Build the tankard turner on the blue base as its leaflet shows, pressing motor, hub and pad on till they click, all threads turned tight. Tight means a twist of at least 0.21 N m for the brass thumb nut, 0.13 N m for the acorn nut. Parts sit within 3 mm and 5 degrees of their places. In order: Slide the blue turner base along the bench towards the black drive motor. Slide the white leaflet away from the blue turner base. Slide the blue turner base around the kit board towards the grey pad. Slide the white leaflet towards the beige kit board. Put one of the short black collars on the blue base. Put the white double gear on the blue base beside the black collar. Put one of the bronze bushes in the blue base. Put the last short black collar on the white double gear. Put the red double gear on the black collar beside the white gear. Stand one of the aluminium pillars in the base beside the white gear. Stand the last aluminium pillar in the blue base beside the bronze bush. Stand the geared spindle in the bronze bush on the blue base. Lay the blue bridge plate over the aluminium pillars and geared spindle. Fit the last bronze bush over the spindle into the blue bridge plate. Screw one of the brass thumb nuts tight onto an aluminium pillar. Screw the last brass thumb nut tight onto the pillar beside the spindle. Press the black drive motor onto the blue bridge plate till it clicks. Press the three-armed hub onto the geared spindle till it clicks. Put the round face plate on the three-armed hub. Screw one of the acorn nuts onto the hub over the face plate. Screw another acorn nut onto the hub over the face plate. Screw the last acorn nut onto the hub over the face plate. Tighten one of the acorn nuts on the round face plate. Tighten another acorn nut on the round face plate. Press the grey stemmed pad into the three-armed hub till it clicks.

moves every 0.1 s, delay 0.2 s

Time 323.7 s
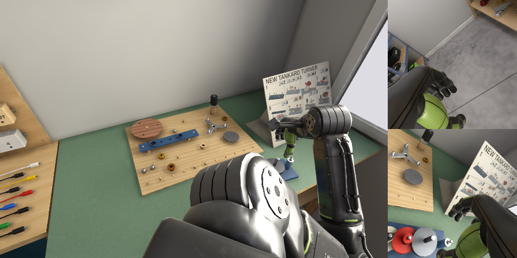C540 R572610359506600506508493599060t515509624i523585625m506585625r490540566l479539560e571612276 L408580120500600500590500543041t515481624i521425625m504425625r487425621l472424609e479582104 E430540

R495501505500499501500
R487504512500498503500
R476507520499496505500
R465509527498494506500
R455510533498492507500
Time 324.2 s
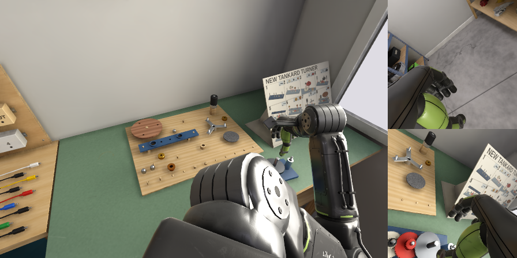C540 R566612364502600506505494600060t515509624i523585625m506585625r490540566l479539560e570613281 L408580120500600500590500543041t515481624i521425625m504425625r487425621l472424609e479582104 E430540

R444510537499490509500
R436508538498489508500
R428505537498488507500
R423502534498488506500
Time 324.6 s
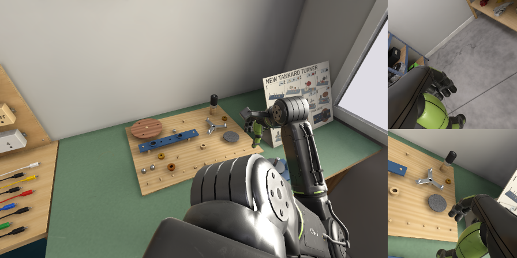C540 R543616378490599502491497600060t515509624i523585625m506585625r490540566l479539560e566615297 L408580120500600500590500543041t515481624i521425625m504425625r487425621l472424609e479582104 E430540

R421498530498488504500
R423495525498489502500e482487550
R426493521499490500500
R434493516500491498500
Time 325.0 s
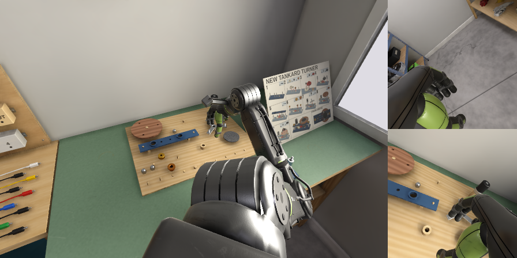C540 R509616391484599496473500596060t515509624i524585625m506585625r490540566l479539560e558612319 L409580120500600500590500543041t515481624i521425625m504425625r487425621l472424609e480582103 E430540

R441492512501493496500
R449492510502494495500
R458492509503496495500e486476530
R468493507503497495500
